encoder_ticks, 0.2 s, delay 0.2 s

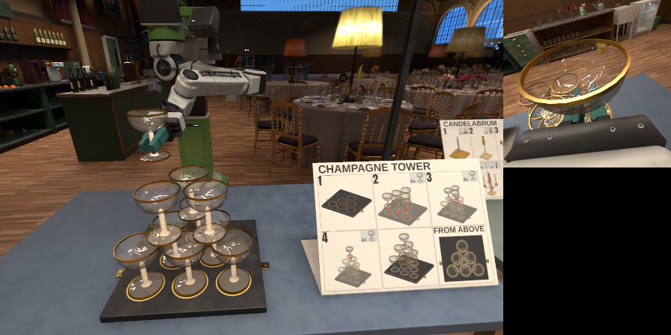R joints -75 82 91 121 -29 -41 121, 898 62 304, 92 -19 -35, -21 -98 1, 15. Torso joints 414. Base. Camera 1489 280 487, -92 5 -38, 6 100 -1
1197,2976,3084,3420,1715,1585,3430,15,414,0,0,2048

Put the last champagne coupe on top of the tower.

1182,2980,3048,3334,1694,1574,3447,0,413,0,0,2048
